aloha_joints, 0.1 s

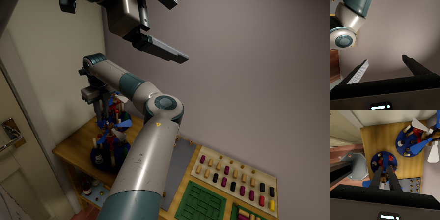R joints 92 -19 -88 71 -90 90 2, 510 274 1050, 1 3 -100, 100 -5 1, 25. L joints 135 18 -76 117 77 -94 46, 518 -38 1504, 87 -20 -44, 46 65 61, 128. Torso joints 766. Base. Camera 163 -259 1610, 66 40 -63, 60 -79 12
[2.359, 0.311, -1.322, 2.042, 1.342, -1.635, 0.809, 1.00, 1.607, -0.325, -1.528, 1.234, -1.567, 1.578, 0.041, 0.19, 0.766, 0.000, 0.000, 0.000]

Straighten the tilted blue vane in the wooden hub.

[2.359, 0.311, -1.322, 2.042, 1.342, -1.635, 0.809, 1.00, 1.585, -0.325, -1.544, 1.233, -1.578, 1.562, 0.035, 0.20, 0.766, 0.000, 0.000, 0.000]
